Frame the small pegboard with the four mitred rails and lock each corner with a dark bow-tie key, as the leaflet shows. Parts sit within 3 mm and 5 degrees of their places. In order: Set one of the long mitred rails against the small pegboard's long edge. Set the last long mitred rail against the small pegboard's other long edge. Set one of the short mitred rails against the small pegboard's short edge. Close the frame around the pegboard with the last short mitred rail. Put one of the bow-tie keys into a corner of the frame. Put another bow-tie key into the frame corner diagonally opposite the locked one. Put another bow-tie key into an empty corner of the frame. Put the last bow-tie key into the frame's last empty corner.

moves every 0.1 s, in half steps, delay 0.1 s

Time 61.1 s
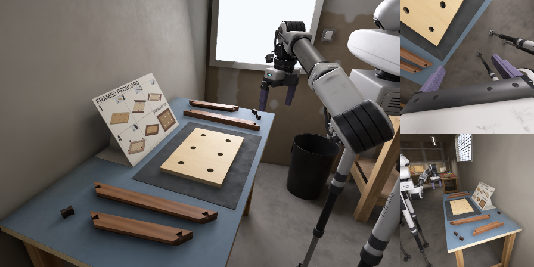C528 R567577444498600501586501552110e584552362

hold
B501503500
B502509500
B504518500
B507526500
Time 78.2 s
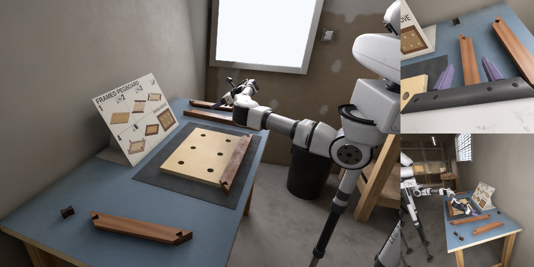C528 R523629571425558532540500592065e547590464

R488550505502500501500
R491550504
R494540503
R496528503e504504505
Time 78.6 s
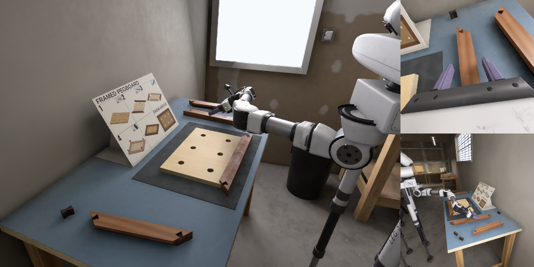C528 R521639572425558532540500592065e547595465

R499518502e503490506
hold
R498502499
hold
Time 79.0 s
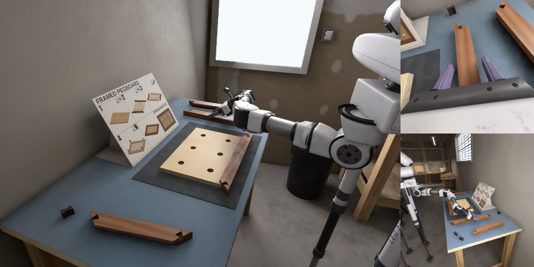C528 R521643572425557533540500592065e548595466

hold
R502500501500500500460
R502500501500500500460
R500500500500500500460
hold
R500500500500500500460
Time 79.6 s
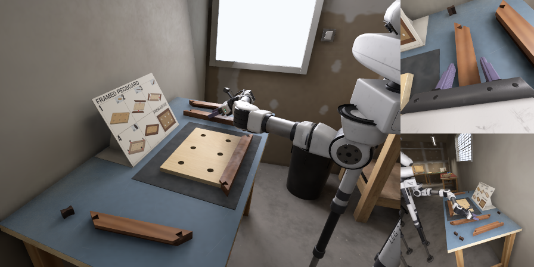C528 R521643572425557533540500592051e548595466

R500500500500500500490
R500498500500500500490
R500486500500500500490
R498470499
R495446493501502498500
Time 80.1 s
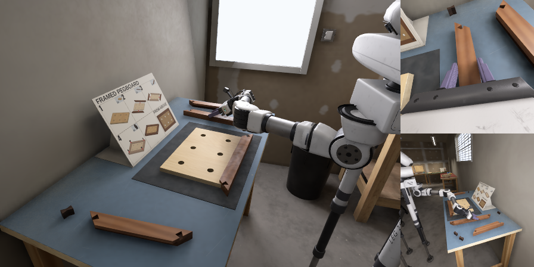C528 R521642572425557533540500592044e548594465

R490428481501506498500
R475430462498518499500
R463444449498528499500
R459466445500532500500
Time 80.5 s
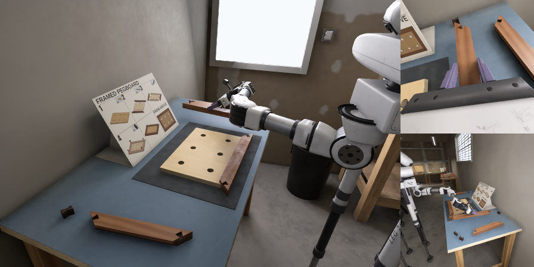C528 R518629568428558538546499589044e541588458

R463484447500534500500
R468494449500536500500
R470498453500536500500
R473502457498536499500
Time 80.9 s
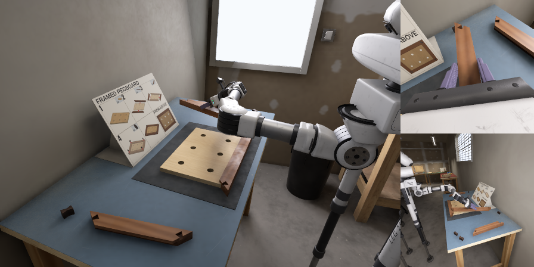C528 R510624556440557555567499574044e529585436

R474502459498536499500e481492420
R476500460500534500500e486488423
R478500459500534500500e491488427
R478502459498536499500e495482432
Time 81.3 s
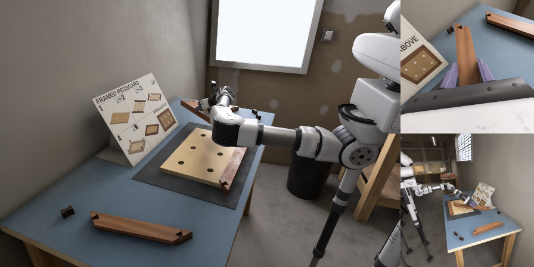C528 R505624547457557570585499553044e525584417

R478500459498536499500e498476443
R478500459498534499500e501476451
R477498458500534500500e502486454
R475500457500534500500e501516455
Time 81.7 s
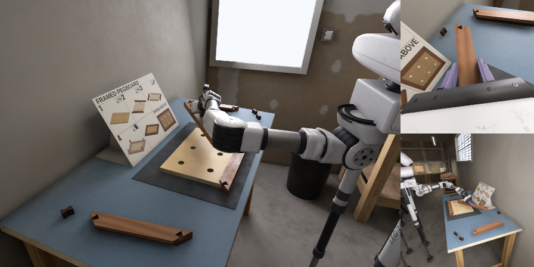C528 R500625538477558579596499529044e524580404

R476500456500536500500e500550462
R478502455500536500500
R478500452500536500500
R473500448500536500500
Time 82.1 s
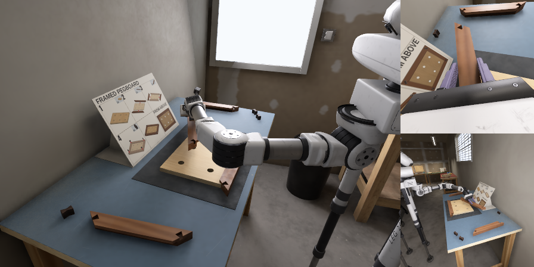C528 R495625529499557582600498503044e524590396

R471504444500536500500
R466512439499534502500
R465518437499532502500
R471526447500524500500
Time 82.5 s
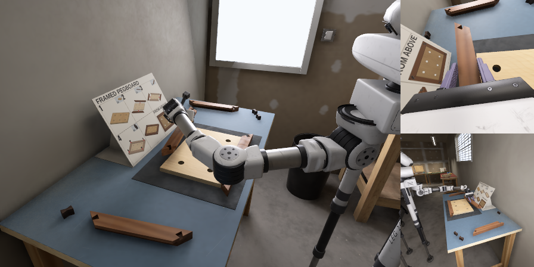C528 R489626516521557580597498476044e525601395

R479534462500514500500
R488532480499506502500
R493526492
R499514497
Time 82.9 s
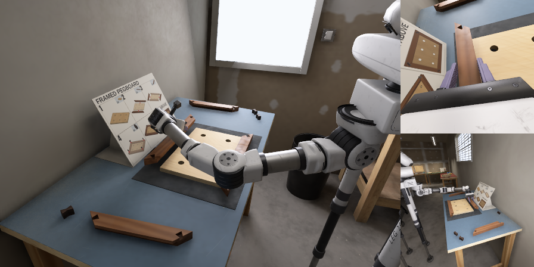C528 R484632508531556577593498464044e526605396

hold
R500498500
hold
hold
hold
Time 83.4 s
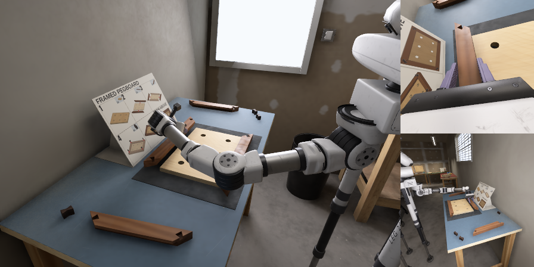C528 R484634508531556577593499464044e526606396

R503510499
R505520498
R508524497
R506520497499502502500
R504514497
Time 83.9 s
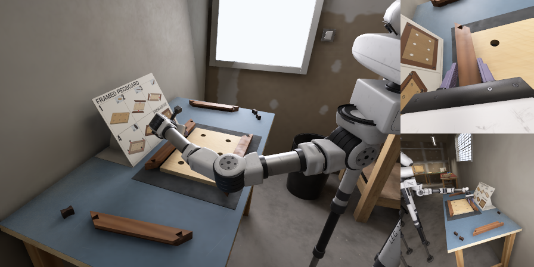C528 R485638507531556577593499464044e526608395

R504510497
R505506498
R505504498
R505502498
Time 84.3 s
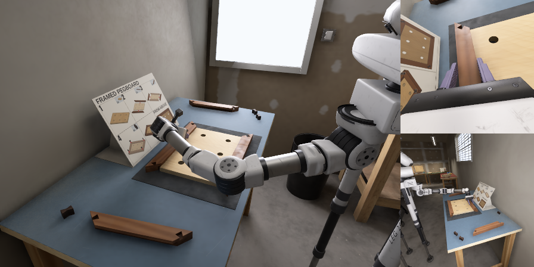C528 R486641507531556577593499463044e527609395

R504500497
R504498497
hold
R501500498
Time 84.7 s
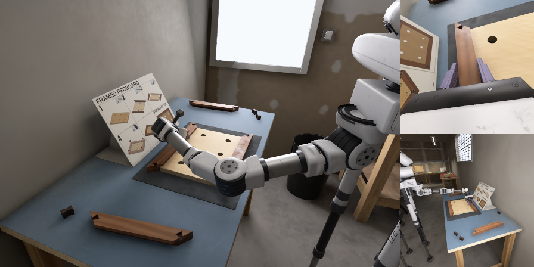C528 R487641507531557577593499463044e527610394

R501502498
hold
hold
R500502500500500500521
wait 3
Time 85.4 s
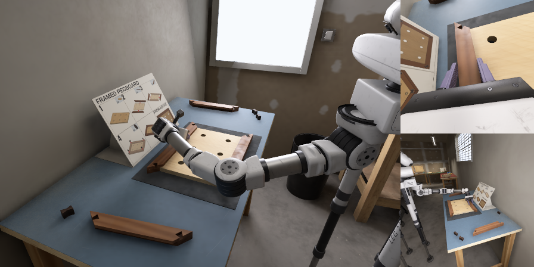C528 R487641507530556577593499463044e527610394

hold
hold
R500490500
R501476498
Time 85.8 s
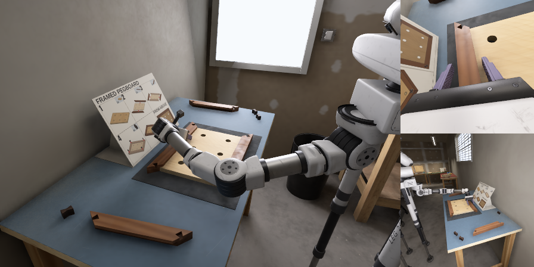C528 R487641507530557577593499463065e527610393

R498458490
R495442475500496500500
R489438451498490499500
R484448426498484499500
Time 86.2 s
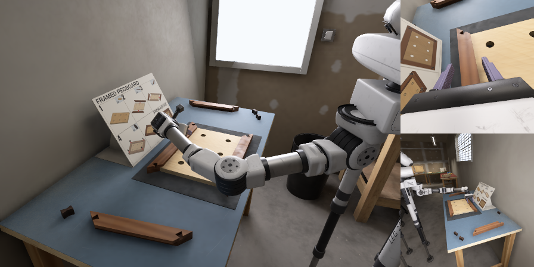C528 R486633504529557577594499465065e527606391

R479462410500476500500
R476478404500470500500
R475488406500466500500
R475496410500466500500
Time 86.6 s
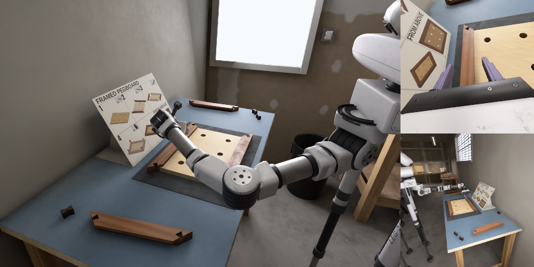C528 R482624486516557581598499481065e531603372

R477500415500466500500e544486417
R478500421500464500500e544482424
R479500424498464499500
R480500426498464499500
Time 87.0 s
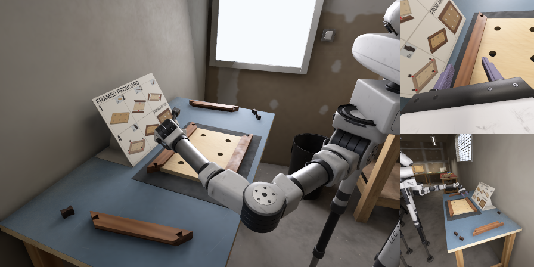C528 R477624467494557582600499508065e541600353

R480500426500464500500
R481500429500464500500
R481500429500464500500
R481500429498464499500
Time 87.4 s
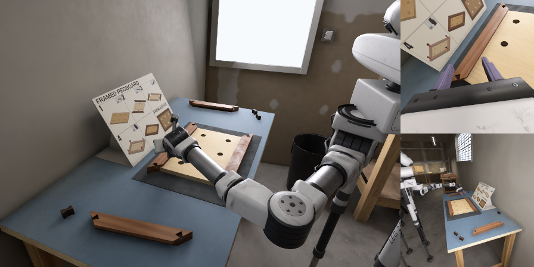C528 R473624451472557577594499535065e550595341

R481500429498464499500
R482500427500464500500
R482500427500464500500
R481500424500464500500
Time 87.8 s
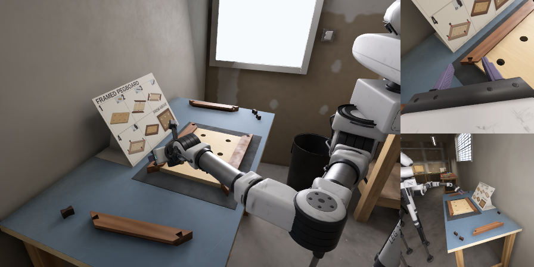C528 R469624436452558566581499559065e559585333

R482500423498464499500
R483500421499464497500
R482500418501464498500
R480500413500464500500
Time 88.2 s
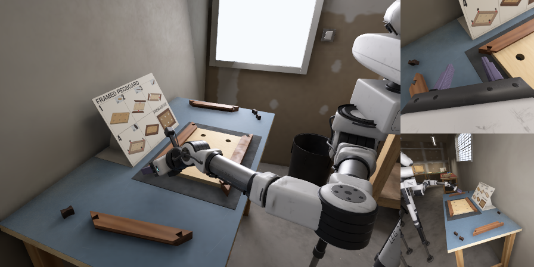C528 R465624419437559551562499578065e567578328

R480500408500464500500
R480500401498464499500
R480502397498466499500
R480504399500472500500e531504484
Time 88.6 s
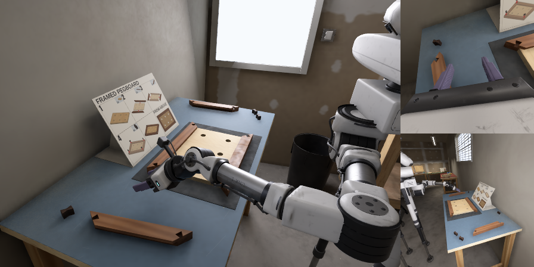C528 R461624399426559532539499592065e574580324

R484506410500478500500
R485506425500484500500
R489510447500490500500
R494514468
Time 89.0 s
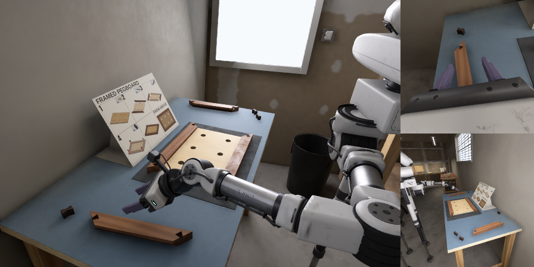C528 R457625380422559519523499597065e579582321

R498514486
hold
hold
hold
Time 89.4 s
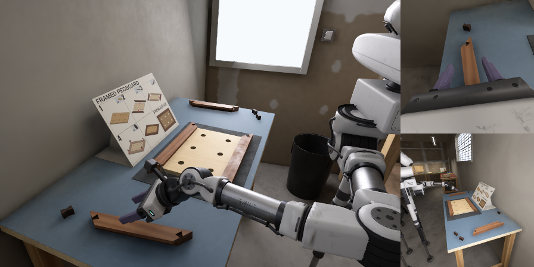C528 R457627375421559517521499598065e580583321

R497510501
R495524502
R490540502
R487550502e485530503
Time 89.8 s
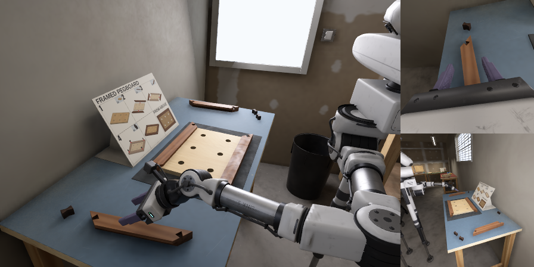C528 R456630375421559517521499598065e580585321

R489550503
R493542501
R497530501
R497518501
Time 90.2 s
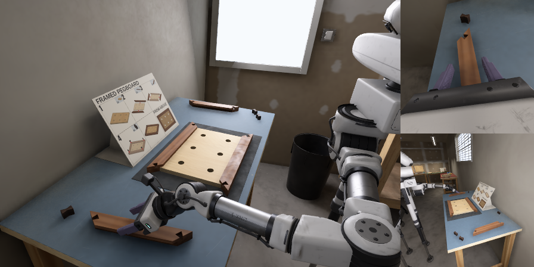C528 R454640376421559518521499598065e577592322

hold
hold
hold
R500500500
R500500500500500500460
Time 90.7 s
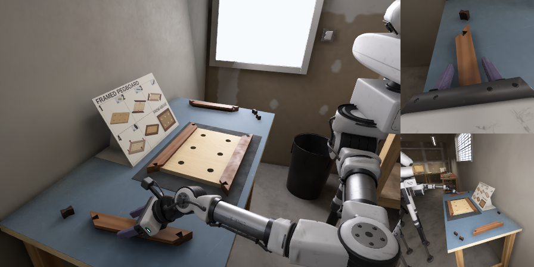C528 R453642376421559517521499598065e577594322

R500500500501500498460
R500500500500500500460
hold
R500500500500500500460
R500500500500500500460
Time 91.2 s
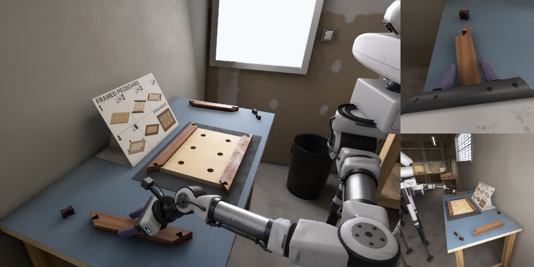C528 R453642376421559518521499598048e577594322

R500500500500500500490
R500500500500500500490
R500496500500500500490
R500484500
R501464503
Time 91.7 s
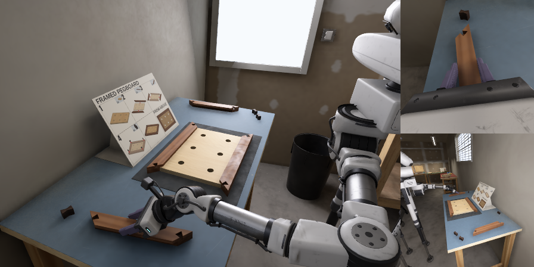C528 R453642376421559518521499598044e577594322

R508444515e498460499
R516432533
R528434560
R535448579e487474507
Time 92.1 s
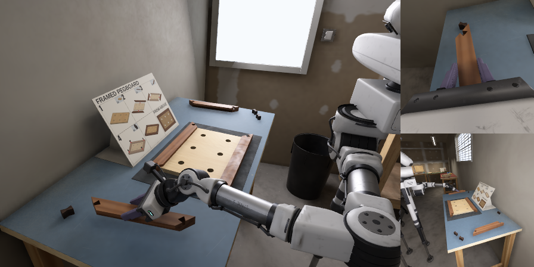C528 R456629381421559517521499598044e577587322

R540468591500502500500
R545482596
R546492597501504498500
R546496597e462504521
